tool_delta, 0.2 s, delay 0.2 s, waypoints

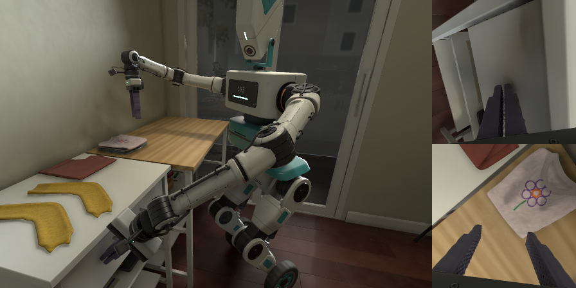R -373 231 1005, 4 99 -9, -50 10 86, 75. L -285 504 449, -67 72 16, -70 -69 17, 4. Base. Camera 1163, 1 34 94, 100 -3 0

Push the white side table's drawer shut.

R501500500499501500500 L501510509500500499503 B500500500
